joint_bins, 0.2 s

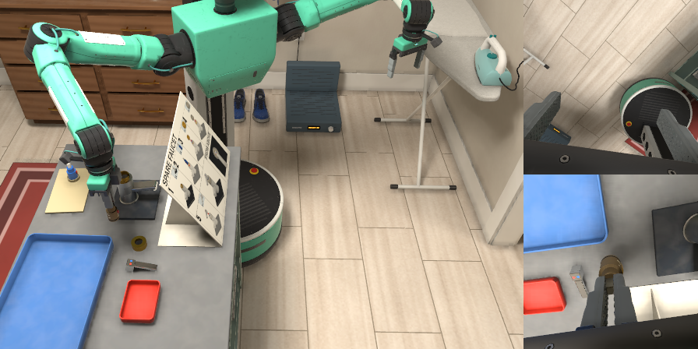R joints -17 118 4 92 -65 72 -55, 530 -590 180, 5 -3 -100, -86 50 -6, 8. L joints 144 70 -127 104 108 -100 30, 510 468 266, 0 0 -100, 0 -100 0, 110. Torso joints 617. Base. Camera 1519 -688 1187, -61 36 -70, 50 87 1

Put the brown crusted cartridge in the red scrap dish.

87 141 152 99 141 118 116 1 128 128 128 128 128 128 128 255 127 128 128 128
